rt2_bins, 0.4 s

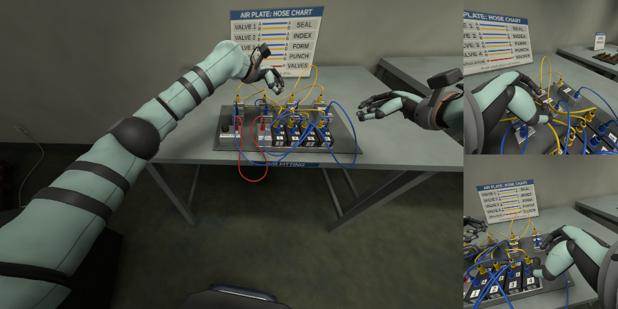R 597 -241 144, 34 70 -63, 90 -44 0, 11, tips 14 22 90, 15 56 92, 6 37 62. L 713 -72 137, -15 -75 -64, -98 19 2, 11, tips 14 -22 91, 15 -56 91, 5 -36 62. Base. Head 9 33. Camera 224 11 378, 64 13 -76, 14 -99 -4

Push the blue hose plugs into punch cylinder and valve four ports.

0 108 124 152 76 142 149 217 128 128 128 128 128 128 128 128 128 91 187 154 179 122 137 217 128 128 128 128 128 128 128 128 128 128 128 128 128 128
